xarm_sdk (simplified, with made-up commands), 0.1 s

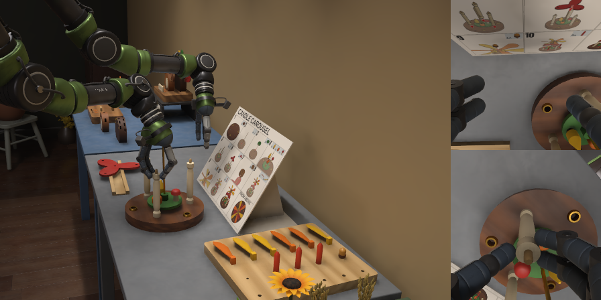R 456 157 164, -1 0 -100, -89 46 1, 17, tips 0 -18 144, 12 16 146, -12 16 146. L 593 401 187, 0 -3 -100, 13 -99 3, 75, tips 0 47 145, 12 -46 147, -12 -45 147. Base. Camera 539 -1180 685, 7 95 -32, 100 -7 3
right.set_servo_cartesian([456.2, 157.4, 164.3, 179.5, -0.1, -117.2])
right.set_gripper_position(115)
right.move_thumb(0.0, -17.8, 143.7)
right.move_index(11.5, 16.4, 145.6)
right.move_middle(-11.5, 16.5, 145.9)
left.set_servo_cartesian([593.3, 401.1, 187.3, 178.4, 0.3, 7.5])
left.set_gripper_position(507)
left.move_thumb(0.0, 46.8, 145.4)
left.move_index(11.5, -45.8, 146.8)
left.move_middle(-11.5, -45.3, 146.6)
base.move(0.0, 0.0, 0.0)

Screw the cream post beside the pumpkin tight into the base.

right.set_servo_cartesian([457.2, 158.3, 164.5, 179.9, 0.0, -84.2])
right.set_gripper_position(111)
right.move_thumb(0.0, -17.4, 143.9)
right.move_index(11.5, 16.0, 145.6)
right.move_middle(-11.5, 16.5, 145.8)
left.set_servo_cartesian([593.7, 401.4, 187.1, 178.4, 0.3, 7.5])
left.set_gripper_position(510)
left.move_thumb(0.0, 47.5, 145.4)
